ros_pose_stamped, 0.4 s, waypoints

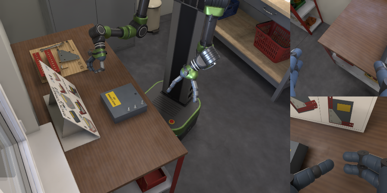R 614 -204 109, 56 2 -83, -4 -100 -5, 14, tips 0 -16 129, 12 15 131, -12 15 131. L 511 338 214, 62 16 -77, 12 -99 -11, 126, tips 0 75 145, 12 -74 147, -12 -74 147. Base. Camera 1387 736 1229, -54 -39 -74, -62 78 4
right_pose: {position: {x: 0.6142, y: -0.2036, z: 0.1088}, orientation: {x: -0.956, y: 0.026, z: -0.292, w: 0.020}}
right_gripper: {position: 0.0140}
right_thumb: {thumb_x: 0.0000, thumb_y: -0.0161, thumb_z: 0.1294}
right_index: {index_x: 0.0115, index_y: 0.0153, index_z: 0.1310}
right_middle: {middle_x: -0.0115, middle_y: 0.0148, middle_z: 0.1307}
left_pose: {position: {x: 0.5112, y: 0.3375, z: 0.2139}, orientation: {x: -0.939, y: -0.040, z: -0.335, w: 0.071}}
left_gripper: {position: 0.1261}
left_thumb: {thumb_x: 0.0000, thumb_y: 0.0752, thumb_z: 0.1454}
left_index: {index_x: 0.0115, index_y: -0.0741, index_z: 0.1465}
left_middle: {middle_x: -0.0115, middle_y: -0.0741, middle_z: 0.1465}
base: {forward: 0.0000, left: 0.0000, turn_left: 0.000}

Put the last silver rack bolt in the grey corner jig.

right_pose: {position: {x: 0.6351, y: -0.3723, z: 0.1080}, orientation: {x: -0.964, y: 0.236, z: -0.117, w: -0.024}}
right_gripper: {position: 0.0143}
right_thumb: {thumb_x: 0.0000, thumb_y: -0.0169, thumb_z: 0.1287}
right_index: {index_x: 0.0115, index_y: 0.0154, index_z: 0.1313}
right_middle: {middle_x: -0.0115, middle_y: 0.0143, middle_z: 0.1308}
left_pose: {position: {x: 0.5114, y: 0.3373, z: 0.2139}, orientation: {x: -0.939, y: -0.040, z: -0.335, w: 0.071}}
base: {forward: 0.0001, left: 0.0000, turn_left: 0.000}
